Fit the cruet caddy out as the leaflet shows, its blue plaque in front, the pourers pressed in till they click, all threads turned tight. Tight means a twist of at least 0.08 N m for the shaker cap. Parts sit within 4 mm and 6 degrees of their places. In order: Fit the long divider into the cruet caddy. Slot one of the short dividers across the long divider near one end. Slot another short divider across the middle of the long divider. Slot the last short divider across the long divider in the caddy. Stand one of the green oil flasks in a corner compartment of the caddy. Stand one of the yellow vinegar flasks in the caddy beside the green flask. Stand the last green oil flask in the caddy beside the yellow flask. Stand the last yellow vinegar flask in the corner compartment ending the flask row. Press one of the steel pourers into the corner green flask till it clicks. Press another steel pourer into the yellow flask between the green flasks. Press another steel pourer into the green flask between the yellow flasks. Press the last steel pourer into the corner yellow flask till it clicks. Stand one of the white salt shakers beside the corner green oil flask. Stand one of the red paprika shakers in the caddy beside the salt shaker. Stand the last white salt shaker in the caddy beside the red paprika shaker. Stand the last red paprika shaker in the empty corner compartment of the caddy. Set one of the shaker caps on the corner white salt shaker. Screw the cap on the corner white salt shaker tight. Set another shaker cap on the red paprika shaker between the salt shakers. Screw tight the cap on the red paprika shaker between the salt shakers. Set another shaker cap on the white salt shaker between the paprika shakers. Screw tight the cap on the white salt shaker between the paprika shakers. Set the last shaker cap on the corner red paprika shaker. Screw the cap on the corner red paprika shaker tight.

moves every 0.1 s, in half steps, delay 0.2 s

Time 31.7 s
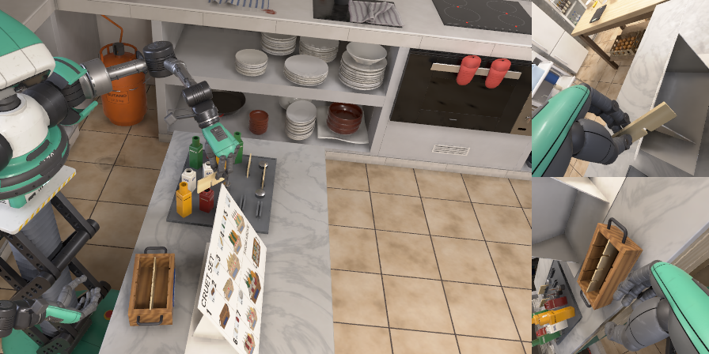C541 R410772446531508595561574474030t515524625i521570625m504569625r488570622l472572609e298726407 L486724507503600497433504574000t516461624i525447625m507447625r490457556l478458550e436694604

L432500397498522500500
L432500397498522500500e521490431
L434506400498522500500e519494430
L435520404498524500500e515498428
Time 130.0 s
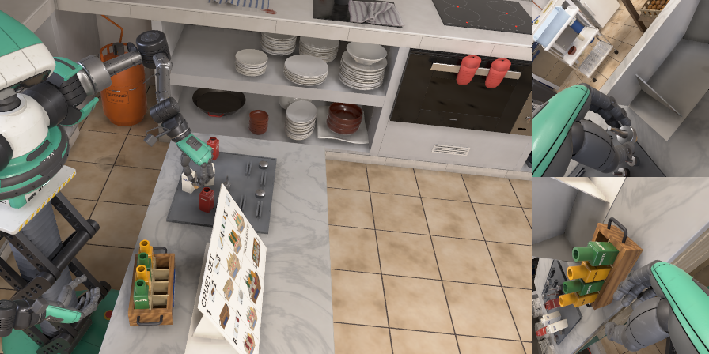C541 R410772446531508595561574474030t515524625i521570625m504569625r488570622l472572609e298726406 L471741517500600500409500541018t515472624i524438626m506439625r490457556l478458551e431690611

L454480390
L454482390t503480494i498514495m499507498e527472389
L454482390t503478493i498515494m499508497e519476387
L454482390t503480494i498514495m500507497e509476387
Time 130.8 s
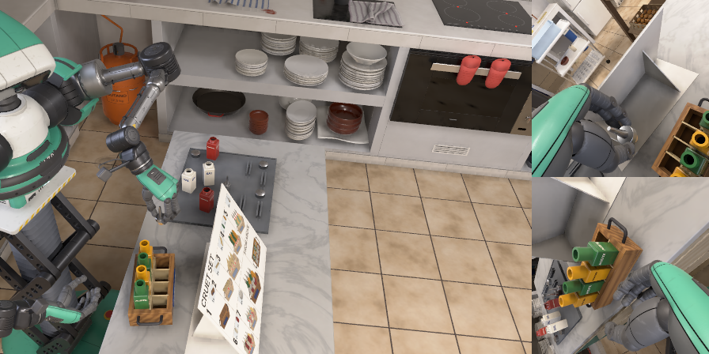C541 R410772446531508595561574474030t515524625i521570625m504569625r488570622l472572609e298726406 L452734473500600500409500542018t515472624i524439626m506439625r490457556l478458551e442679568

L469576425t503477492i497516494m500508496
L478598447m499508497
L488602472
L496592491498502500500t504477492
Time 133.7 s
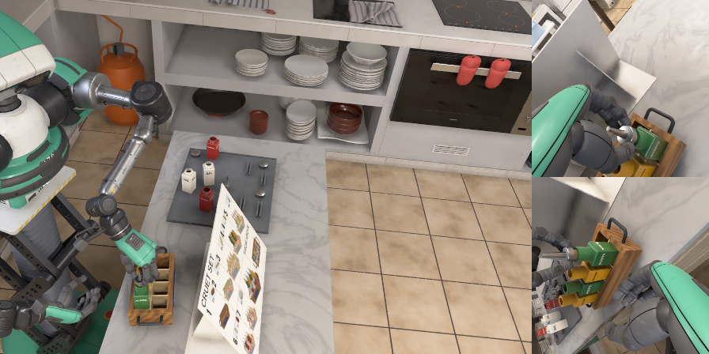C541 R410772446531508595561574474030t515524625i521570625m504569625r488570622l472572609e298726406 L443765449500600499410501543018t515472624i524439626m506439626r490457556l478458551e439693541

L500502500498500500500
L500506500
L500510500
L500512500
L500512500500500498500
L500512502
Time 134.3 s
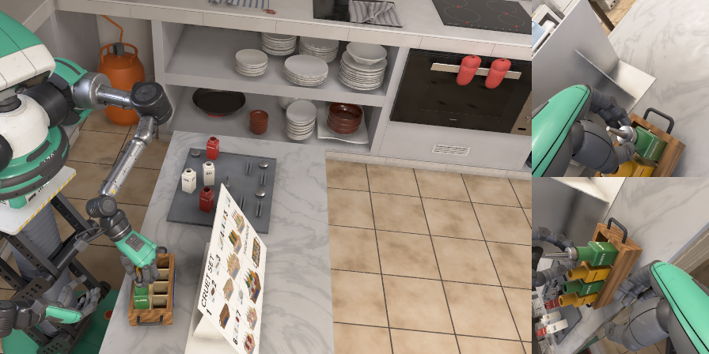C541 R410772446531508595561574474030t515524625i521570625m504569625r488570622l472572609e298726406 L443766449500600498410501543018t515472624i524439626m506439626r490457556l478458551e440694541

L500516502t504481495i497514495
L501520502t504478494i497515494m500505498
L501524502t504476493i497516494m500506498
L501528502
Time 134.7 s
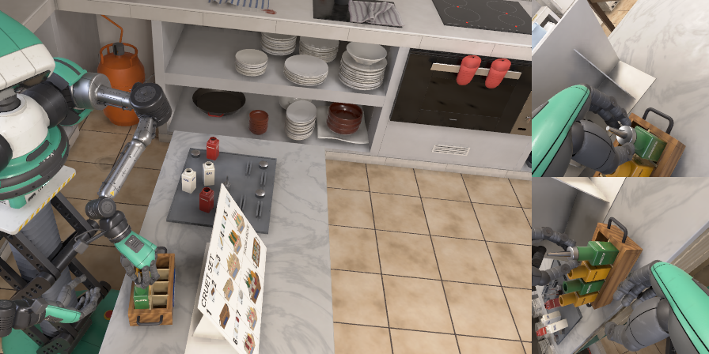C541 R410772446531508595561574474030t515524625i521570625m504569625r488570622l472572609e298726406 L443767449502600498410502543018t515473624i524439625m506439625r490457556l478458551e439694540

L501526502t503476493i498513496m500509496
hold
hold
L501516502t502482495i498510497m499506497
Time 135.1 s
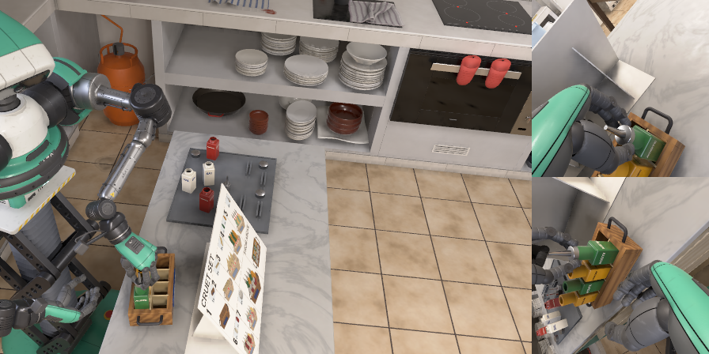C541 R409772446531508595562574474030t515524625i521570625m504569625r488570622l472572609e298726406 L443769449502600497410503543018t514473624i524440625m506440625r490457556l478458551e440695540

L500510502t501494499i499503499m500502499
L500504502t500501500i500499500m500499500
L501500502t500501500i500499500
L502498500t500502500i500499500m500498500
L500496500t500502500i500498500m500498500
Lt500505500i500493500m500492501r500501501l500501501
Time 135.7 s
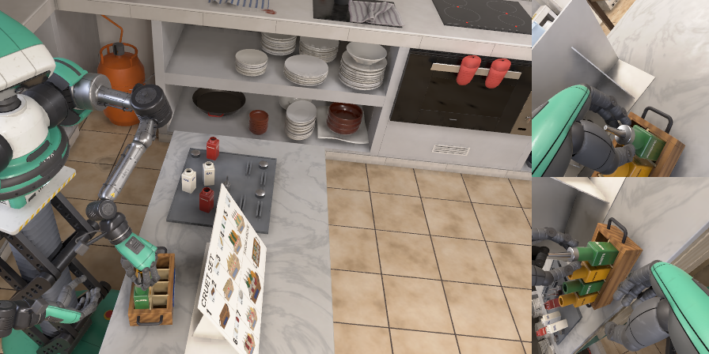C541 R410772446531508595561574474030t515524625i521570625m504569625r488570622l472572609e298726406 L443769449501600498410502543021t514475624i524438626m506439624r490457556l478458551e440695540

Lt501506500i499490500m500491501r500501502l501502503
Lt501504500i499493499r500502506l501502505
Lt501500500m500496500r500501504
Lt500498500i500499500r500501506
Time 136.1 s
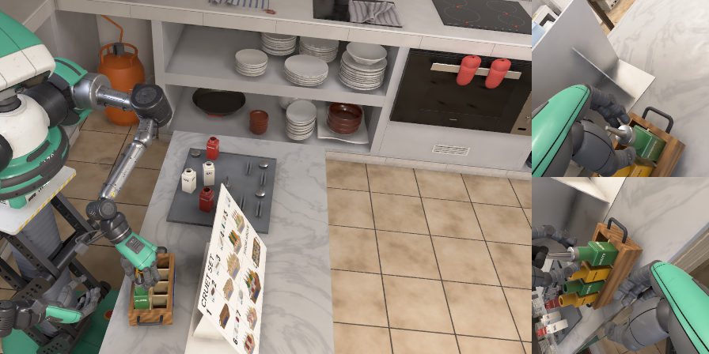C541 R410772446531508595561574474030t515524625i521570625m504569625r488570622l472572609e298726406 L443768449501600498409502542033t514479624i524431626m506432625r490458557l478460552e440695540

Lr500501505l500500502
Lr500502503
Lr500500502l500500502
Lr500500501
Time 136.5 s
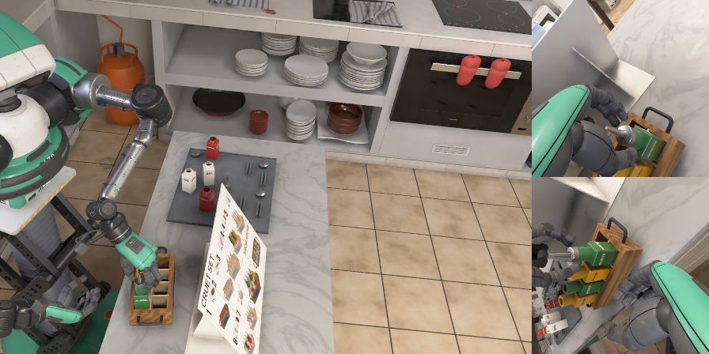C541 R410772446531508595561574474030t515524625i521570625m504569625r488570622l472572609e298726406 L443768449501600498410502543036t515479624i524428625m506428625r490459564l479461556e440695540

L498500500l500500502
hold
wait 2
L501460502l501500500e501474506
L503418505500502500500e500456518
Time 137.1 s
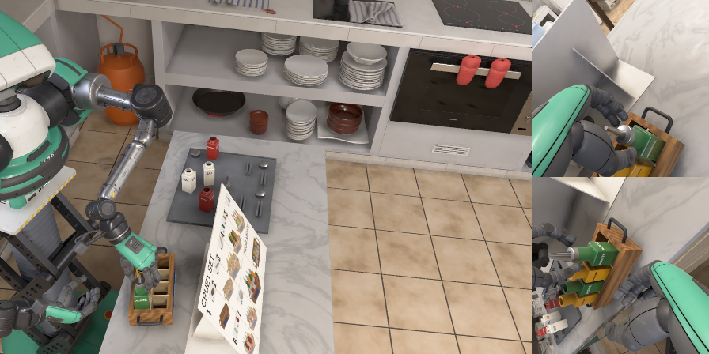C541 R410772446531508595561574474030t515524625i521570625m504569625r488570622l472572609e298726406 L443768449501600498410502543036t515479624i524427626m506428625r490460566l478461559e439695540

L506388516500504500500e502442535
L511392531501506502500t500501500i500499500m500499500e506448553
L522400555500506500500e509454572
L531418577500506500500e511462591
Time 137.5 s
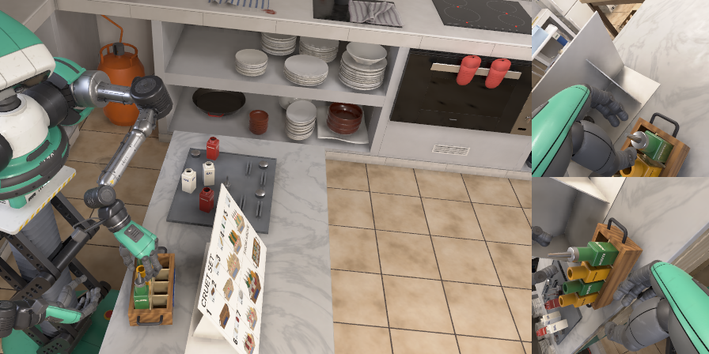C541 R410772445531508595561574474030t515524625i521570625m504569625r488570622l472572609e298726406 L443756450501600498410502544036t515479624i524428626m506428625r490460566l479461559e440688544

L536448597502506500500e511478608
L542470609501506502500e506490619
L543490613501506502500e501504624
L545500614502506500500e493512622
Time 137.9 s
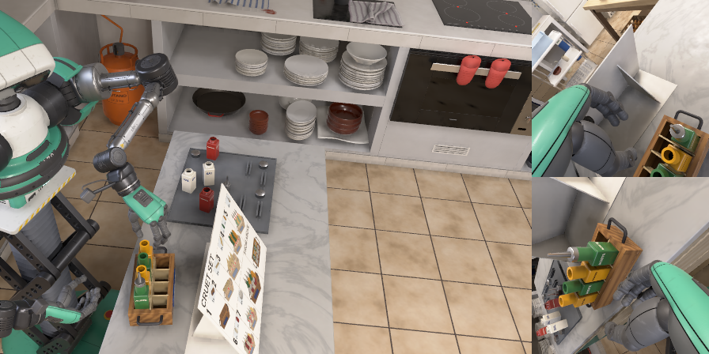C541 R410772445531508595561574474030t515524625i521569625m504569625r488570622l472572609e298725406 L449739464501600498412502547038t515480624i524427626m506427625r490460566l479461559e442680561

L545506614502508500500e485522622
L544508616502508500500e474526623
L542508615501506502500e464524615
L543508613502506500500
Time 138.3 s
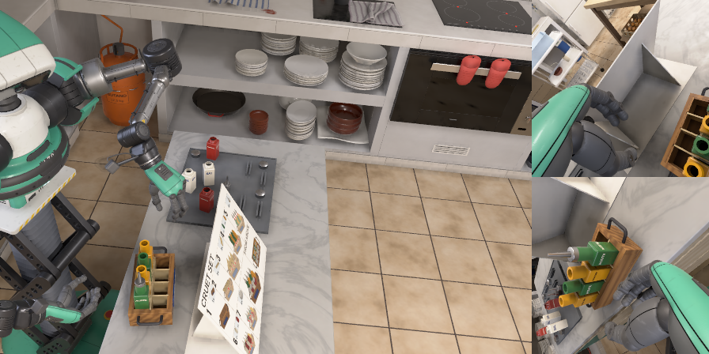C541 R410772446531508595561574474030t515524625i521570625m504569625r488570622l472572609e298726406 L457738486501600498414502552038t515480624i524427626m506427625r490460566l479461559e441682586

L543508613502506500500
L543508613502506500500
L543506613501506502500
L545506614500506500500
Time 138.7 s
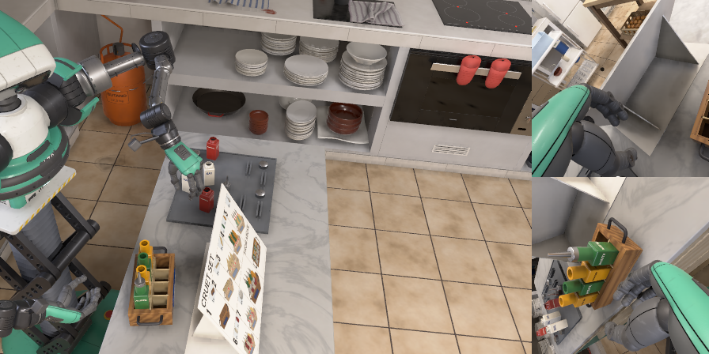C541 R410772446531508595561574474030t515524625i521570625m504569625r488570622l472572609e298726406 L466740509501600499417501556038t515480624i524427626m506427625r490460566l479461559e433688608

L545506614500506500500
L543508613502506500500
L543506613502506500500
L543508613502506500500
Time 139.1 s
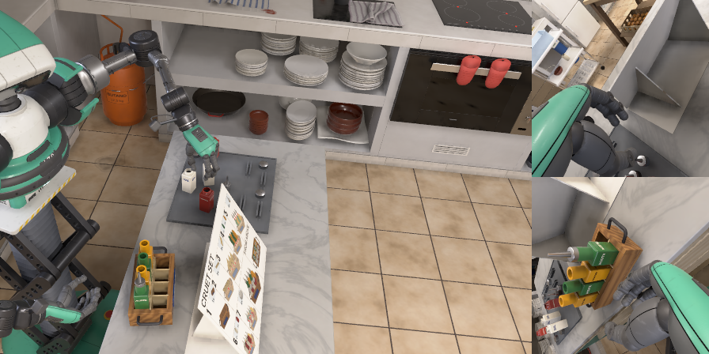C541 R410772446531508595561574474030t515524625i521570625m504569625r488570622l472572609e298726406 L475741532501600499419501559038t515480624i524427626m506427625r490460566l479461559e420696625

L543512611500508500500
L543520611500508500500
L541538604500506500500
L535558595502506500500
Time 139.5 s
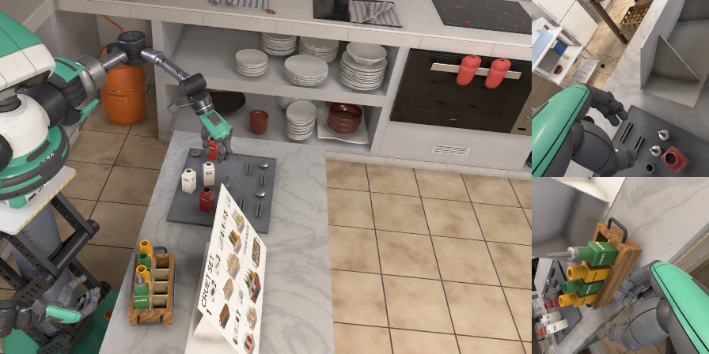C541 R410772446531508595561574474030t515524625i521570625m504569625r488570622l472572609e298726406 L484743554500600499422501563038t515480624i524427626m506427625r490460566l479461559e409701633

L529582577502506500500
L523598559502508500500
L515612541500508500500
L510614527500506500500
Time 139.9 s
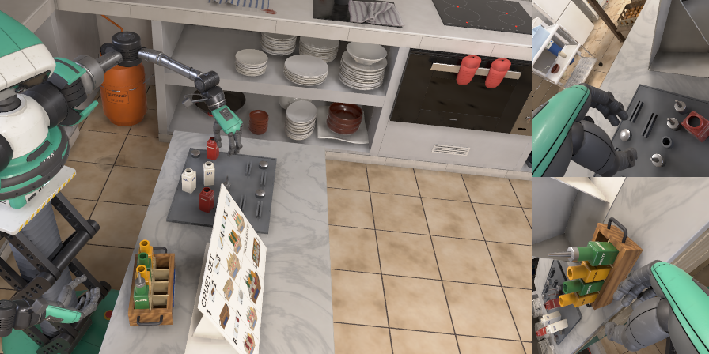C541 R410772446531508595561574474030t515524625i521570625m504569625r488570622l472572609e298726406 L491753574500600499425501566038t515480624i524427626m506427625r490460566l479461559e403704636

L505610515500504500500
L501596506500504498500
L500558502e516500494
L500522500e507496498
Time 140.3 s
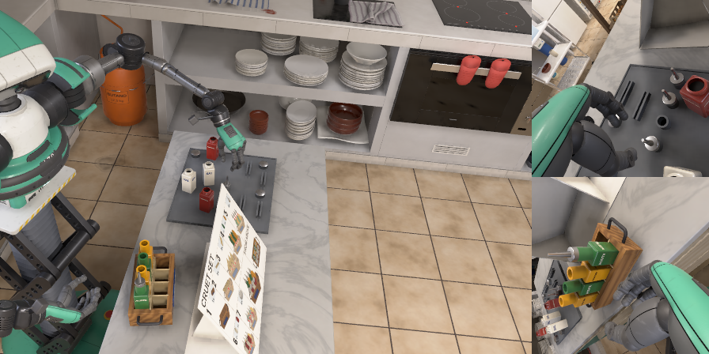C541 R410772446531508595561574474030t515524625i521570625m504569625r488570622l472572609e298726406 L494776580499600500428500569038t515480624i524427626m506427625r490460566l479461559e406706634

Le502496500
hold
hold
hold
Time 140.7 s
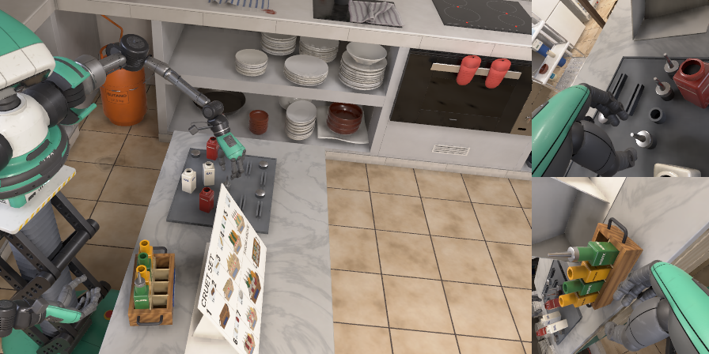C541 R410772446531508595561574474030t515524625i521570625m504569625r488570622l472572609e298725406 L494784580500600500429501570038t515480624i524427626m506427625r490460566l479461559e408706633

L498526500
L497552497
L494566499
L499556498500498500500
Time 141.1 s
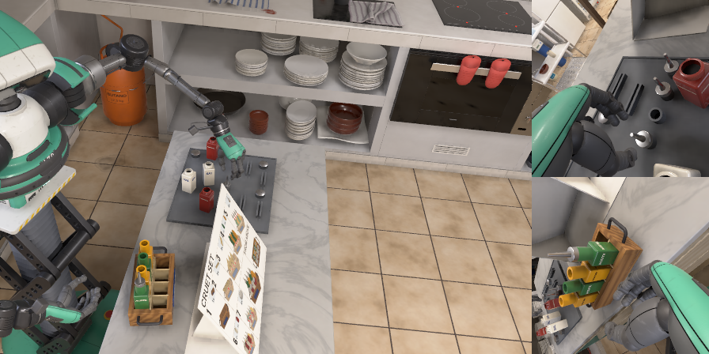C541 R410772446531508595561574474030t515524625i521570625m504569625r488570622l472572609e298725406 L494785580501600500428501570038t515480624i524427626m506427625r490460566l479461559e408706633

L500536502
L500514500500500500500
hold
Lt500498500i500503500m500503500
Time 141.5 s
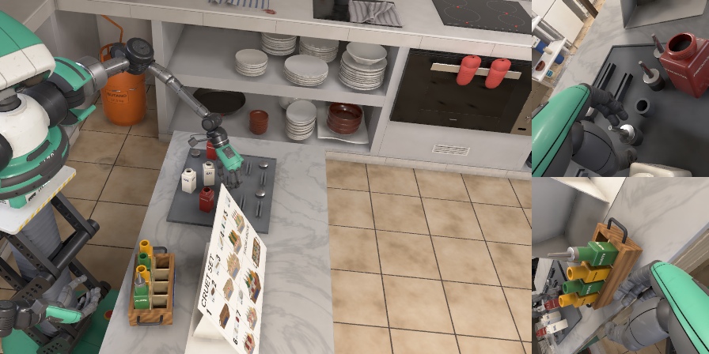C541 R410772446531508595561574474030t515524625i521570625m504569625r488570622l472572609e298725406 L494796580500600500428500569038t515480624i524427626m506427625r490460566l479461559e412708631

Lt500495500i500506500m500505500
Lm500505500
L500500500t500496500i500506500m500505500
Lt500497500i500506500m500505500
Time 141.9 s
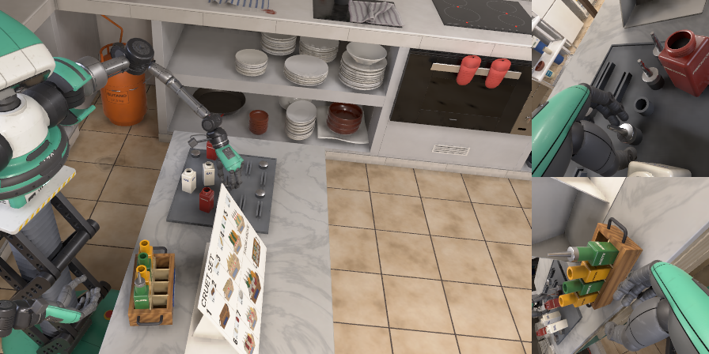C541 R410772446531508595561574474030t515524625i521570625m504569625r488570622l472572609e298725406 L494796580500600500428500570033t515478624i524429626m506429625r490460566l479461559e412708631

Lt500497500i500506500m500505500
Lt500496500i500501500m500505500
Lt500496500m500505500
Lt500501500i500503499m500501500
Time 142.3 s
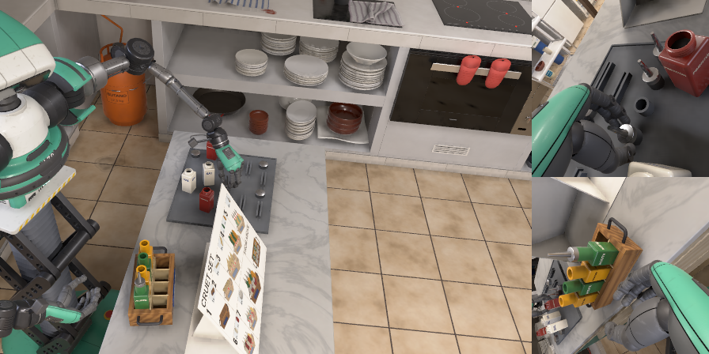C541 R410772446531508595561574474030t515524625i521570625m504569625r488570622l472572609e298725406 L494796580500600500428500570023t515473624i524435626m506436625r490460566l479461559e412708631

Lt501492498i499508498m500504498r500500499l500500499
Lt501484495i498511497m500507496r500500497l500500497
Lt501483495i498511497m500508496
Lt501483495r500500497l501500497
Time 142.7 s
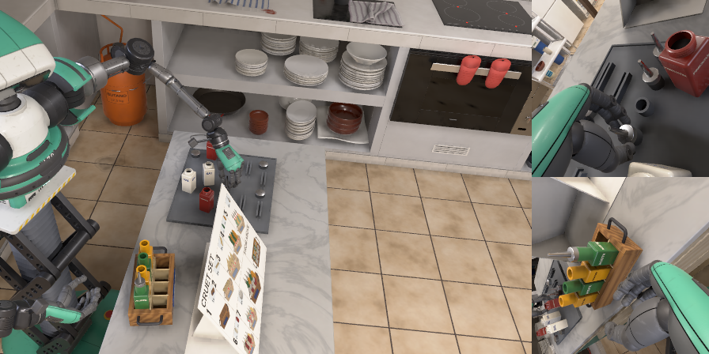C541 R410772446531508595561574474030t515524625i521570625m504569625r488570622l472572609e298725406 L494796580500600500428500570020t515472624i524437626m506438625r490460565l479461559e412708631

Lt502483495i499511497m499508497r500500497l501499498
Li498512497l501499498
Lt502482495r500500497l500500498
Li498512496l500500498
Lr500499497l500500498
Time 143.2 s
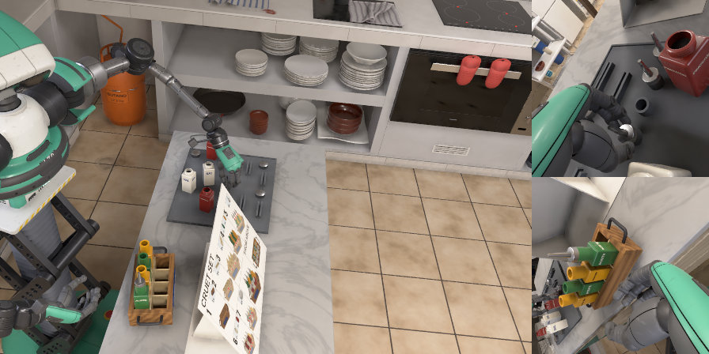C541 R410772446531508595561574474030t515524625i521570625m504569625r488570622l472572609e298725406 L494796580500600500428500570018t515471624i524437626m506439625r490460561l479460555e412708631

L500482500t502481494i498513496m500509497l500499498
L500452500500498500500t502480494
L497418495500496500500t503479493i497514495m500509496r499499498l500499499
L494398484500496500500l500499499
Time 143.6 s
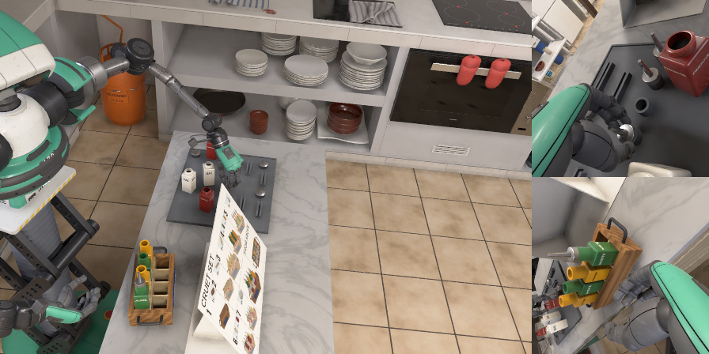C541 R410772446531508595561574474030t515524625i521570625m504569625r488570622l472572609e298725406 L494795580500600500428500570018t515471624i524437626m506439625r490459558l479460552e412707631

L487394468500494500500t503477492m500510495r500499499
L479402450500492500500r500498499
L471416431500492500500m500509496
L467432416500494500500
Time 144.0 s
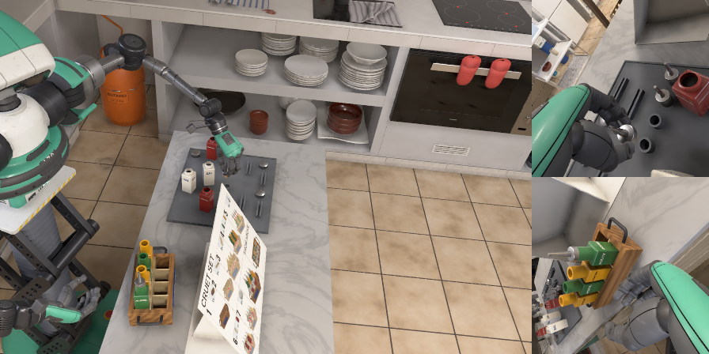C541 R410772446531508595561574474030t515524625i521570625m504569625r488570622l472572609e298725406 L492777577501600500426501567017t515471624i524437626m506440625r490458556l478458551e406706635

L461448406501494502500
L458460399500492502500
Re498500500 L457468397500492500500e538482478
L455474397500494500500
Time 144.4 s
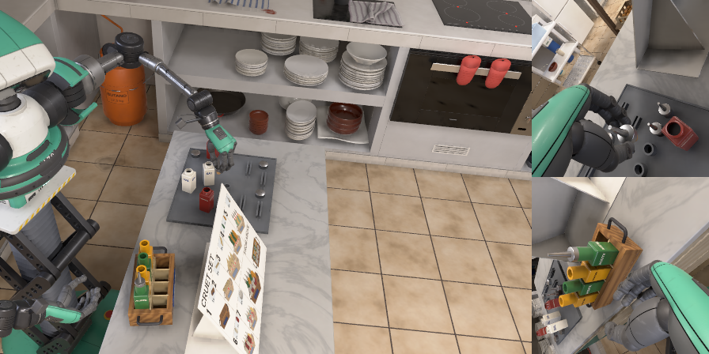C541 R410772446531508595561574474030t515524625i521570625m504569625r488570622l472572609e298725406 L486763562500600500423500564017t515471624i524437626m506440625r490457556l478458551e406704635

L457474397500494500500
L455478397500492502500
L455476395500492500500
L455476395498494500500e564468437
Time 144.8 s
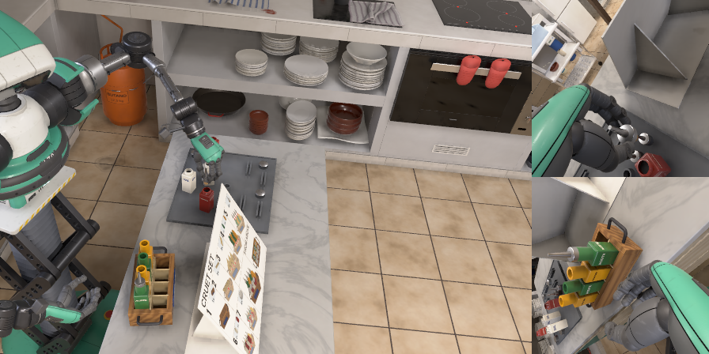C541 R410772446531508595561574474030t515524625i521570625m504569625r488570622l472572609e298726406 L477757541500600500420500560017t515471624i524437626m506440625r490457556l478458551e415701629

L455476395498494500500e565464427
L455474397500492500500e563462418
L455476397500492500500
L455476397500494500500
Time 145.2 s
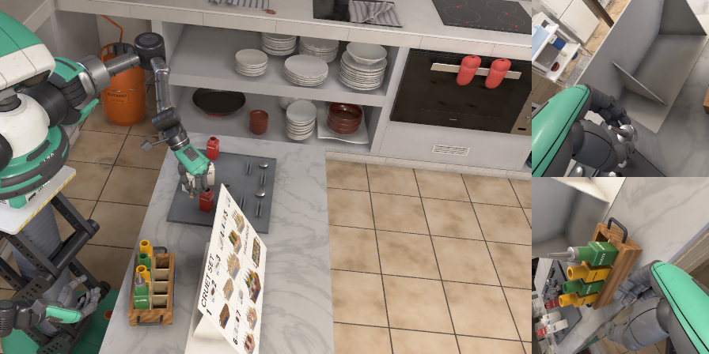C541 R410772446531508595561574474030t515524625i521570625m504569625r488570622l472572609e298725406 L468753520500600500417500556017t515471624i524437626m506440625r490457556l478458551e427694617

L455474395498494500500
L455476397498492500500e539468390
L455478397500492500500e530468384
L455478397500494500500e520472381
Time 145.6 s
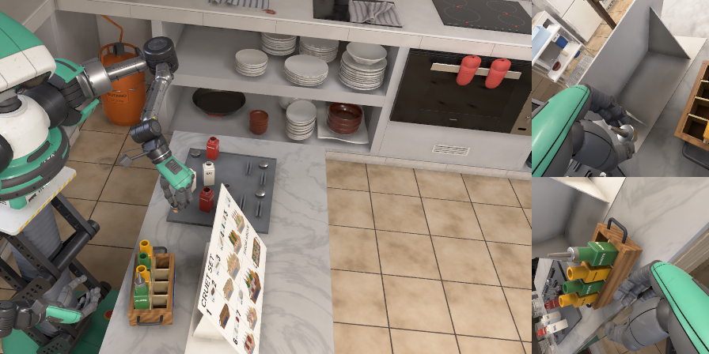C541 R410772446531508595561574474030t515524625i521570625m504569625r488570622l472572609e297726406 L458748499500600500414500552017t515471624i524437626m506440625r490457556l478458551e438689598

L455488395500494500500e512484380
L455498395498494500500
L459526406498492500500
L465558422498492500500
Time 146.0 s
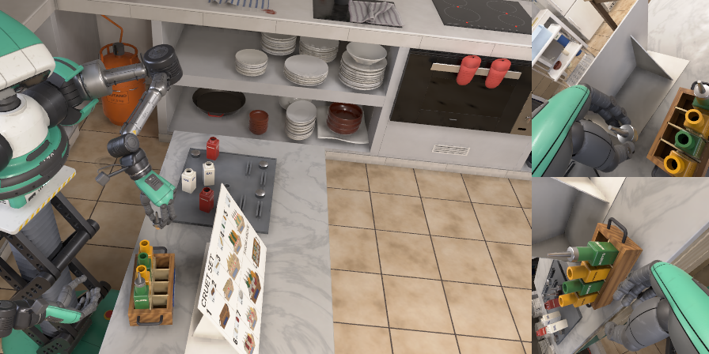C541 R410772446531508595561574474030t515524625i521570625m504569625r488570622l472572609e298725406 L449744479500600500412500547017t515471624i524437626m506440625r490457556l478458551e443683574

L477576449e497534427
L488574474498496500500e498530456
L497554495
hold
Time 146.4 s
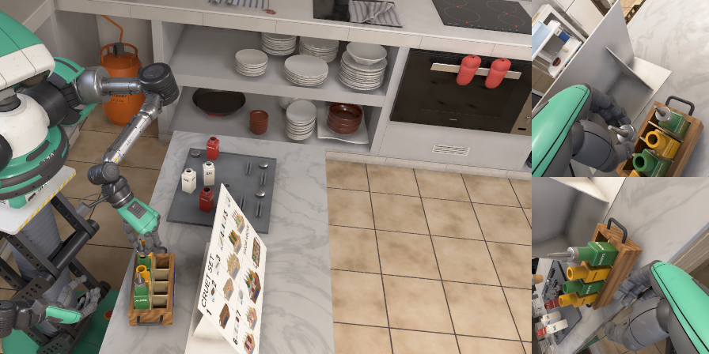C541 R410772445531508595561574474030t515524625i521570625m504569625r488570622l472572609e298725406 L442753462500600500410500543017t515471624i524437626m506440625r490457556l478458551e443687554

L500506502
hold
hold
L500500500
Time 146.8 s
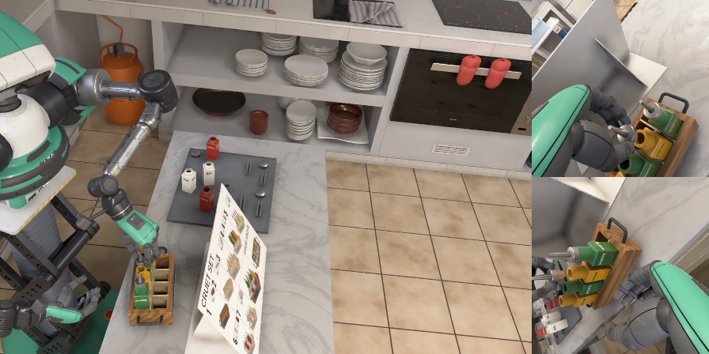C541 R410772446531508595561574474030t515524625i521570625m504569625r488570622l472572609e298726406 L442760462500600499409500542017t515471624i524437626m506440625r490457556l478458551e443690552

L500504500500500502500
L500506500499500504500
L500508500497500505500
L500508498
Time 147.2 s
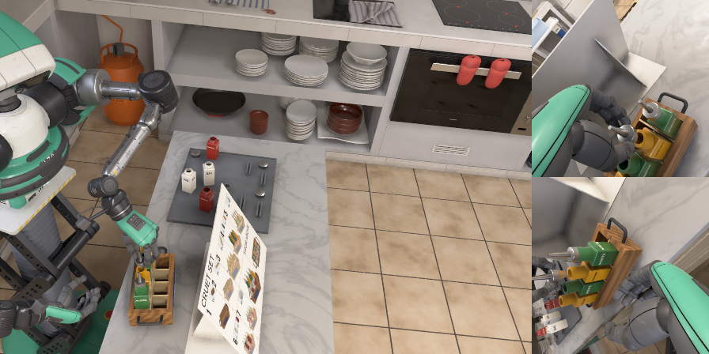C541 R410772446531508595561574474030t515524625i521570625m504569625r488570622l472572609e298726406 L442761461499600499409500542017t515471624i524437626m506440625r490457556l478458551e443691552

L500508500498500501500
L500506500
L500508500
L500510500
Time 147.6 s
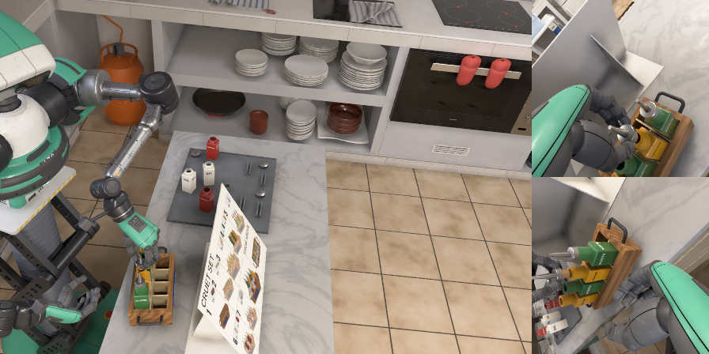C541 R410772446531508595561574474030t515524625i521570625m504569625r488570622l472572609e298726406 L442763461497600497409499542017t515471624i524437626m506440625r490457556l478458551e443692553

L498512500
L498512500
hold
hold
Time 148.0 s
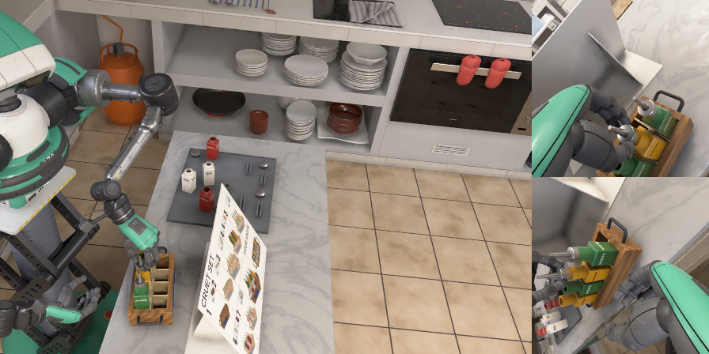C541 R410772446531508595561574474030t515524625i521570625m504569625r488570622l472572609e298726406 L441765461497600497409499542017t515471624i524437626m506440625r490457556l478458551e443693553

hold
L500500502
L500504502
L500508500500500498500
L500510500
L500510500500500498500
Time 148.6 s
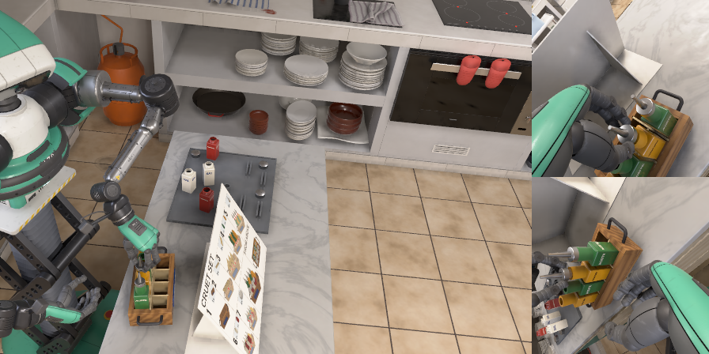C541 R410772446531508595561574474030t515524625i521570625m504569625r488570622l472572609e298726406 L441766461497600497409499542017t515471624i524437626m506440625r490457556l478458551e443694552

L500512500
L500514500
L500518500
L500522502
